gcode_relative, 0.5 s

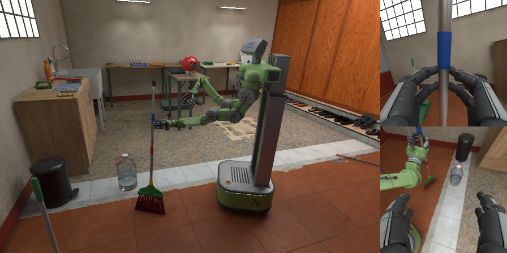R 546 -222 800, 49 45 -74, 67 -74 0, 126, tips 18 -74 147, 18 74 147, -18 74 147, -18 -74 147. L 753 133 723, 79 60 14, 61 -78 -16, 14, tips 18 15 146, 18 -15 146, -18 -15 147, -18 15 145. Base. Camera 297 1589 1347, 11 -92 -39, -99 -13 2

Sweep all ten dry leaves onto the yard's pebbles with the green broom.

T1 G91 G1 X0.1 Y0.0 Z-0.1
T2 G91 G1 X0.0 Y0.0 Z0.0 A0.0 B0.0 C0.0 S0.2
M100 (base) -7.7 -115.1 0.0
